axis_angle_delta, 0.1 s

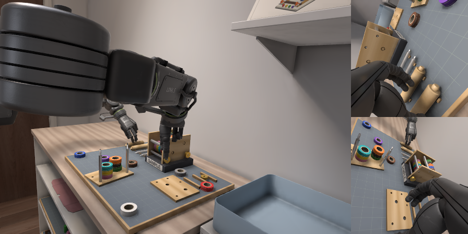R 409 -323 191, 0 0 -100, 62 78 0, 53, tips 12 6 105, 20 72 105, 6 72 105, -8 34 55, -18 33 50. L 617 174 62, 39 -2 -92, 6 100 0, 46, tips 12 -10 104, 20 -68 105, 5 -69 105, -8 -34 55, -18 -33 50. Base. Camera 19 -768 401, 67 71 -20, 73 -68 6

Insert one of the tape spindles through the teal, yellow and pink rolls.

right position: 0.0 0.0 0.0; gripper: 5.3; thumb: 0.0 -0.1 0.0; index: 0.0 0.0 0.0; middle: 0.0 0.0 0.0; ring: 0.0 0.0 0.0; little: 0.0 0.0 0.0
left position: 0.0 0.0 -2.2; rotation: -0.67 0.17 0.72 0.7; gripper: 3.8; thumb: 0.0 -0.3 0.0; index: 0.0 0.5 0.0; middle: 0.0 0.5 0.0; ring: 0.0 0.0 -0.1; little: 0.0 0.0 -0.1
